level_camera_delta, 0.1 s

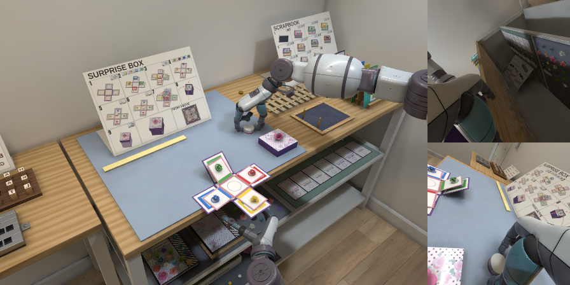R 136 702 1015, 0 100 1, -99 0 -11, 35, tips 21 20 153, 21 96 155, 8 54 93. L 94 777 669, -59 -1 81, -81 1 -59, 86, tips 21 14 152, 21 -130 152, 9 -55 93. Base. Camera 1548, 0 61 79, 100 0 0

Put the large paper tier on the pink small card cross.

R500498500500500499493t500505500i501495500m500500500 L500500500500500500501t500500500m500500500 B500500500
